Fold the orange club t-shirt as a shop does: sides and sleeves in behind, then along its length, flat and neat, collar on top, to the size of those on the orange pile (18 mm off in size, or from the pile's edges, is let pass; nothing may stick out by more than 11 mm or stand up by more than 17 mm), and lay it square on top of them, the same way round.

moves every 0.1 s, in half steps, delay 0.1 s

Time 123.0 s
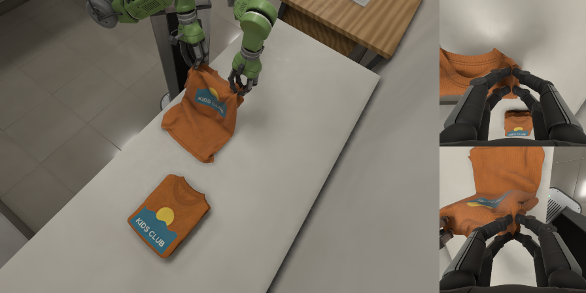C568 R491656397518596477424528559001t518494648i518511648m482508648r482493647e413629426 L532656370499600493580496440000t519506648i518491648m482490648r482506648e528619448

R519534527510498501500 L519534527506498500500
R516530524510498501500 L516530522506500500500
R515524519508498500500 L513526519504500499500
R512520516506498500500 L512524516504500499500e498496512
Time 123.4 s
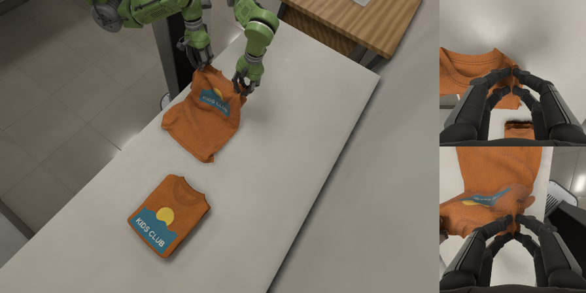C568 R495663402517597484423523559001t518494648i518511648m482508648r482493647e415632425 L536663375500600497580499440000t519506648i518491648m482490648r482506648e528621451

R509518513506498502500 L509518513504500499500e500494508
R507512511 L507512511e498500506
hold
hold
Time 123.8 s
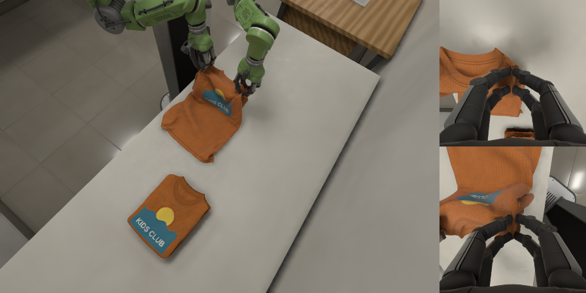C568 R497666405516598487422521559001t518494648i518511648m482508648r482493647e416632425 L538667378500600500580500440000t519506648i518491648m482490648r482506648e528620453

hold
hold
L499500502
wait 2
L498500499
hold
